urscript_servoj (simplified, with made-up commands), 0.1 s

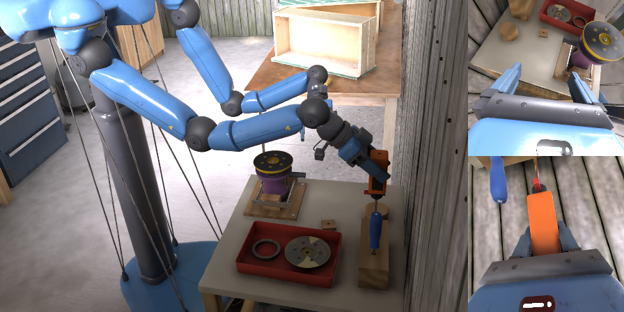R joints -9 49 63 5 -65 -6, 837 -74 1071, 71 19 -68, -26 97 1, 46. L joints 20 16 99 52 -104 111, 558 210 962, 30 -71 -64, -92 -39 0, 94. Torso joints 684. Base. Camera 1063 -1038 1720, -48 71 -51, 86 50 -11
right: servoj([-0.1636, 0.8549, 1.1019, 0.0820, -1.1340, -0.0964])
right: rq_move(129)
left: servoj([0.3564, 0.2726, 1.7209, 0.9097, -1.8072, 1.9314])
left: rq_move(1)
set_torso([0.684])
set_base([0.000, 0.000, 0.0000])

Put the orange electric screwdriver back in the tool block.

right: servoj([-0.1644, 0.8459, 1.0952, 0.0812, -1.1150, -0.0977])
right: rq_move(156)
left: servoj([0.3571, 0.2720, 1.7219, 0.9108, -1.8082, 1.9314])
set_base([0.000, 0.000, 0.0002])
